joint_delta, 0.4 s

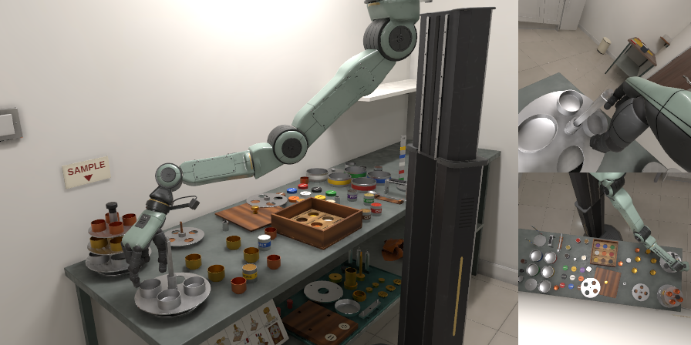R joints -1 42 43 29 -60 -51, 792 112 87, -1 2 -100, 72 69 0, 44, tips 19 12 149, 19 99 151, 8 53 80, -14 51 71. Torso joints 760. Camera 683 1171 657, -17 -94 -28, -98 19 -4

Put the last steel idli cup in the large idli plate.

R520427709449403663507t500495500i500506500m500499509r500497509
